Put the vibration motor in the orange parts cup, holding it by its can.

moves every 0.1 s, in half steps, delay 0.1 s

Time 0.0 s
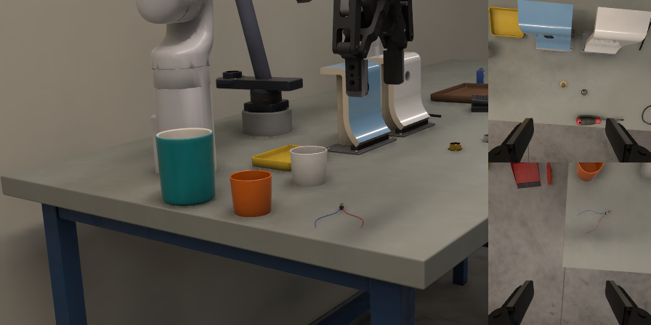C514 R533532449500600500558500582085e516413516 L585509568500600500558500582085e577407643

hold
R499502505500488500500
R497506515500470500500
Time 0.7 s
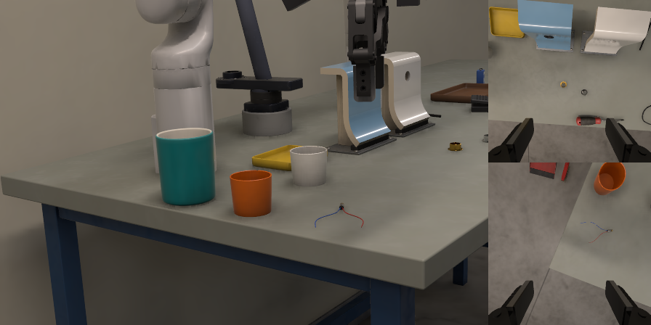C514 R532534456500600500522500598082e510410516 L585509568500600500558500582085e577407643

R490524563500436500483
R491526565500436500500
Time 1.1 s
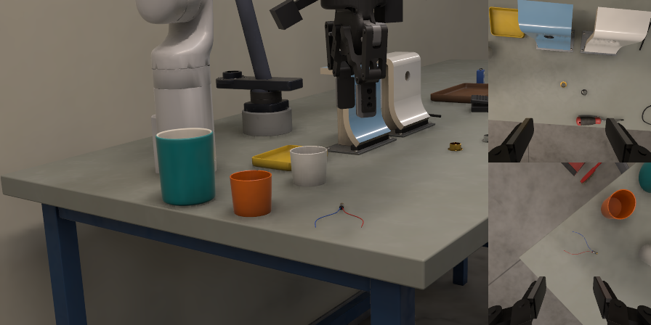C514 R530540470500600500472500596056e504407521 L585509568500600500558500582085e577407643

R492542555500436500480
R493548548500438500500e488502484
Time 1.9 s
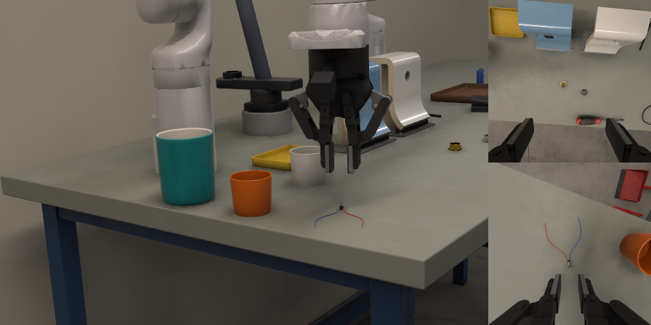C514 R528561485499600500404500529022e502410510 L585509568500600500558500582085e577407643

R500510500501480497500e499506487
R500502500e498500497
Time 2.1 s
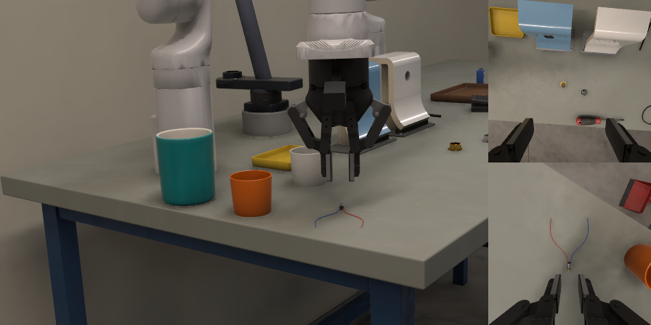C514 R528563485500600500401500517022e502411506 L585509568500600500558500582085e577407643

Re498500501
hold
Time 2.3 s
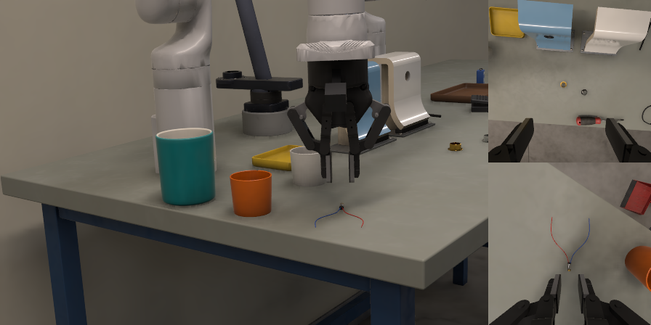C514 R528563486500600500401500516022e502411506 L585509568500600500558500582085e577407643

R500502500
R500514500
R500528500
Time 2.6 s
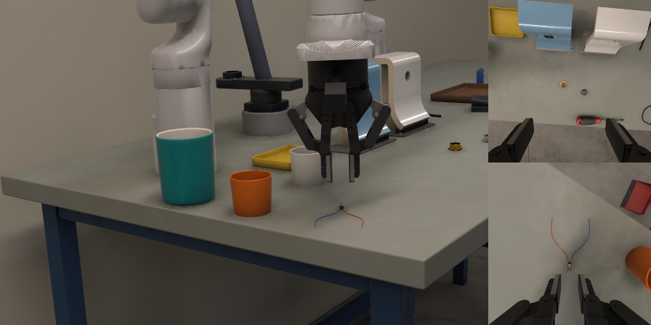C514 R528563485500600500401500517022e502411506 L585509568500600500558500582085e577407643

R500534500500502500500
R500534500
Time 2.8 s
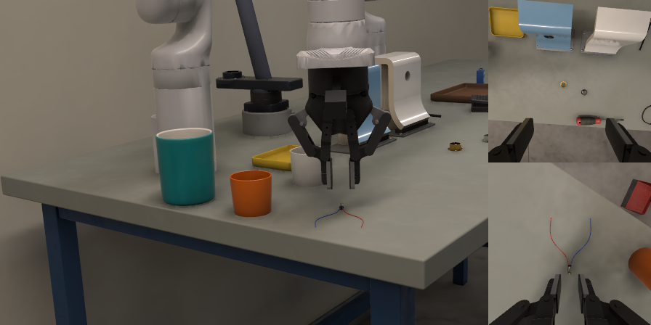C514 R528566485500600500401500517022e504413504 L585509568500600500558500582085e577407643

R500526500
R500514500
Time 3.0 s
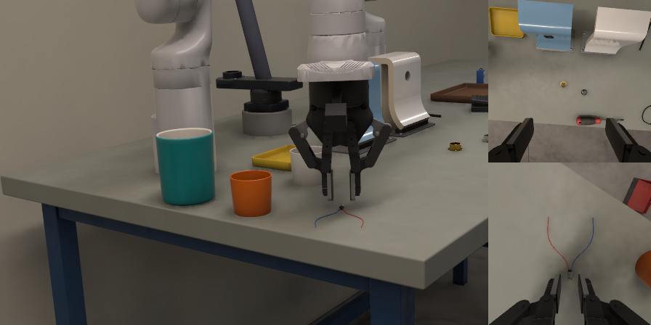C514 R528570485500600500402500517022e507416501 L585509568500600500558500582085e577407643

R500506500
hold
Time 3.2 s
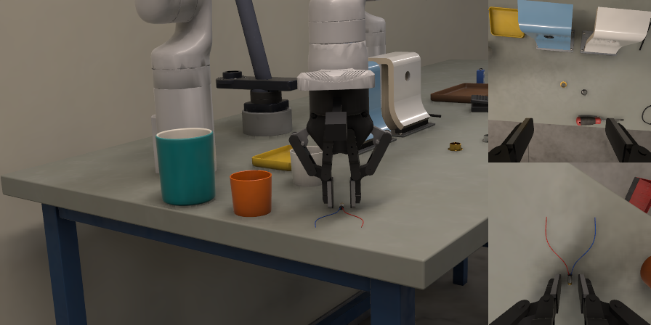C514 R528572485500600500402500518022e508417500 L585509568500600500558500582085e577407643

hold
R500500500498500501484
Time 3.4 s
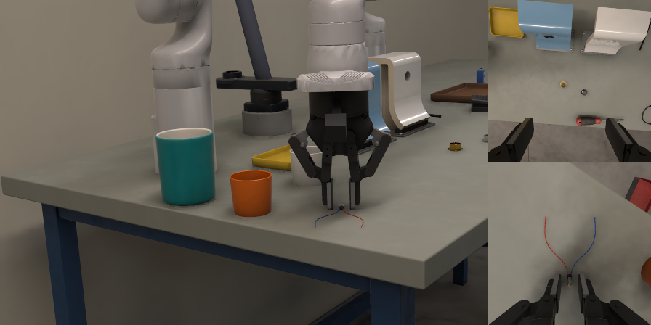C514 R528572485500600500402500517022e509417499 L585509568500600500558500582085e577407643

hold
R500500500500500500500
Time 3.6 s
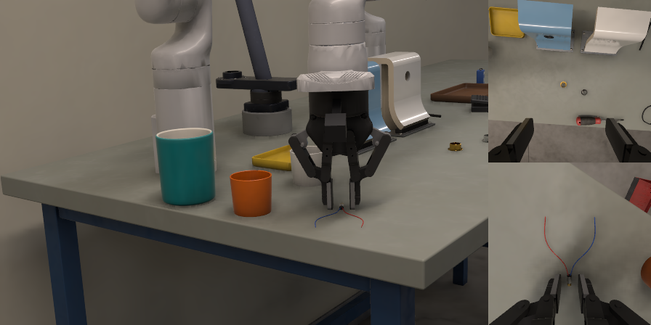C514 R528572485500600500402500518022e509417500 L585509568500600500558500582085e577407643

hold
hold
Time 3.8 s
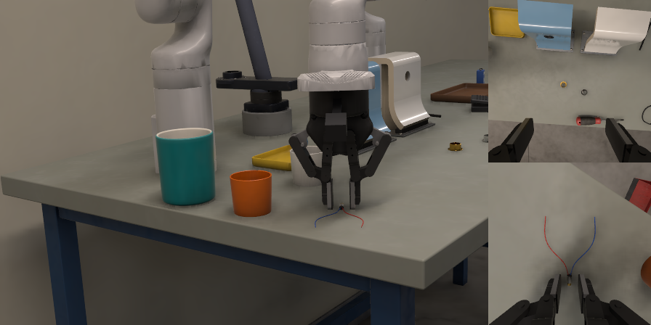C514 R528572486500600500402500517022e509417500 L585509568500600500558500582085e577407643

hold
R502500499
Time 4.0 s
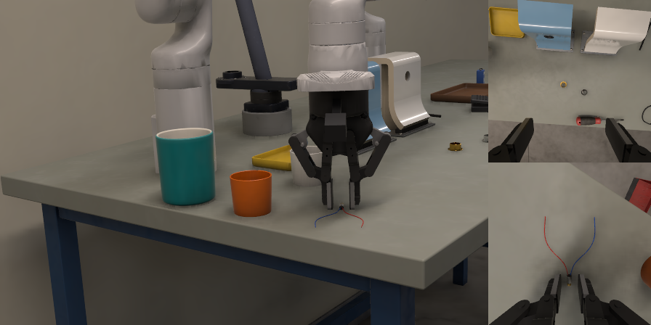C514 R528572485500600500402500518022e509417500 L585509568500600500558500582085e577407643

R500500500500500500497
hold
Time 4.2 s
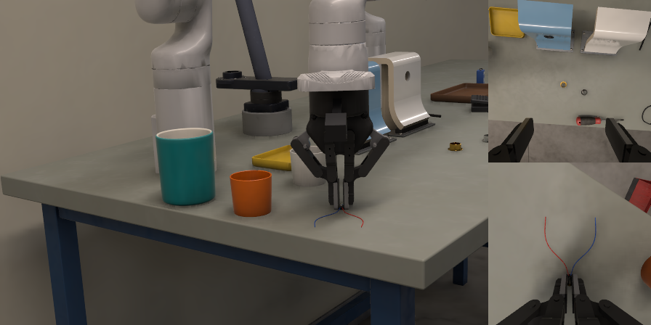C514 R528572485500600500402500518005e509417500 L585509568500600500558500582085e577407643

hold
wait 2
R500476500
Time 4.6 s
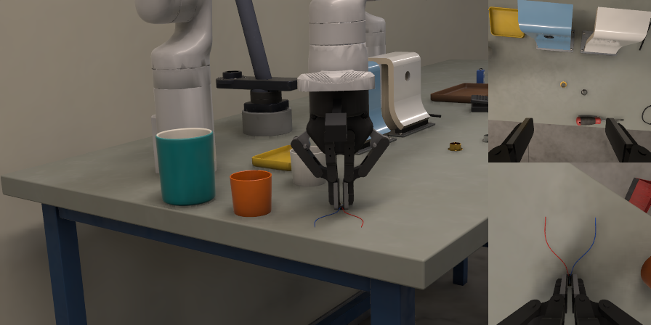C514 R528572485500600500402500518005e509417500 L585509568500600500558500582085e577407643

R500450500
R496422498
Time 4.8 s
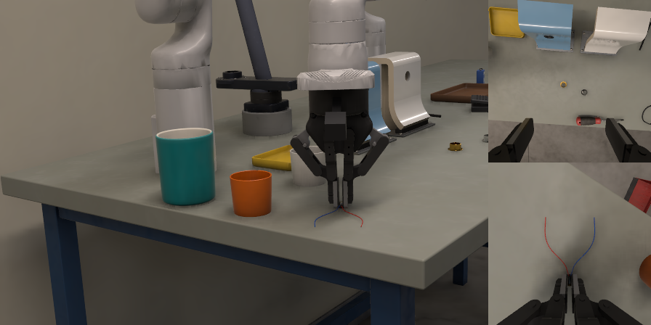C514 R527570486500600500402500518005e508416501 L585509568500600500558500582085e577407643

R482410501
R451428503
